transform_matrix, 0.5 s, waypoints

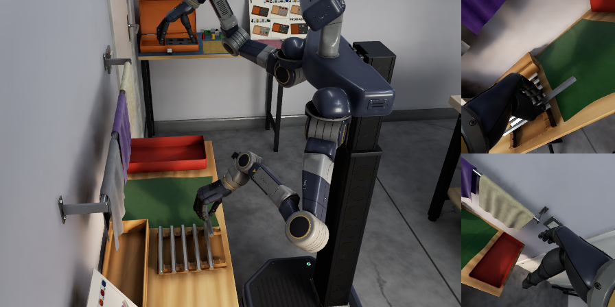R 485 -341 492, 0 0 -100, 100 0 0, 96, tips 15 -12 123, 21 106 124, 4 106 125, -13 107 122, -28 104 102. L 419 139 77, 11 0 -99, -99 1 -11, 8, tips 16 -34 124, 20 -57 126, 4 -57 125, -12 -55 122, -28 -53 109. Base. Camera 492 1304 1057, -11 -83 -54, -99 12 1
right matrix: 0.000 1.000 -0.002 0.485 1.000 0.000 -0.001 -0.341 -0.001 -0.002 -1.000 0.492; gripper: 0.096; thumb: 0.015 -0.012 0.123; index: 0.021 0.106 0.124; middle: 0.004 0.106 0.125; ring: -0.013 0.107 0.122; little: -0.028 0.104 0.102
left matrix: -0.011 -0.994 0.107 0.419 -1.000 0.012 0.003 0.139 -0.005 -0.107 -0.994 0.077; gripper: 0.008; thumb: 0.016 -0.034 0.124; index: 0.020 -0.057 0.126; middle: 0.004 -0.057 0.125; ring: -0.012 -0.055 0.122; little: -0.028 -0.053 0.109
base: 0.000 0.000 0.000

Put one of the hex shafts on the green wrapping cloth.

right matrix: 0.000 1.000 0.001 0.485 1.000 0.000 -0.005 -0.341 -0.005 0.001 -1.000 0.492
left matrix: -0.050 -0.998 0.041 0.443 -0.999 0.050 0.005 0.040 -0.007 -0.040 -0.999 0.070; gripper: 0.000; thumb: 0.016 -0.053 0.117; index: 0.020 -0.045 0.121; middle: 0.004 -0.054 0.124; ring: -0.013 -0.053 0.120; little: -0.028 -0.054 0.109
